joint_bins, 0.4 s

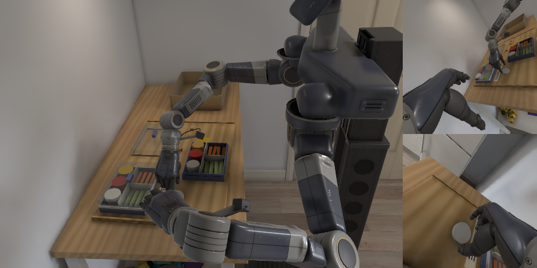R joints 8 81 -99 68 108 -47 -39, 486 112 51, 0 0 -100, 2 100 0, 44, tips 15 6 125, 15 87 125, 6 43 74, -10 40 66, -22 39 59. L joints -91 -66 132 79 113 -97 -58, 403 439 248, 26 -31 -91, -59 70 -41, 96, tips 15 12 123, 21 -106 124, 4 -106 125, -13 -107 122, -28 -104 102. Torso joints 541. Base. Camera 230 926 788, 15 -84 -52, -99 -14 -6

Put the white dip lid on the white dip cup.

126 122 128 123 127 128 121 116 128 128 128 128 128 128 128 128 128 128 128 128 128 128 128 128 128 128 128 128 128 128 255 128 128 128 128 128 128 128 128 128 128 128 128 128 128 128 128 128 128 128
